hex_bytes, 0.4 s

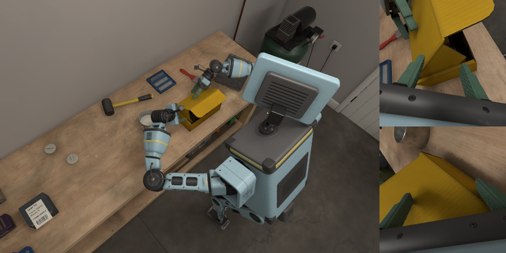R 116 1237 949, -56 66 -50, -2 59 81, 110. L 50 1197 779, 56 63 54, 24 50 -83, 62. Base. Camera 2234, 6 86 50, 100 -7 0

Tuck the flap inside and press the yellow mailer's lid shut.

7F8806803800800800000CAF93B7427178381D06FF800800800
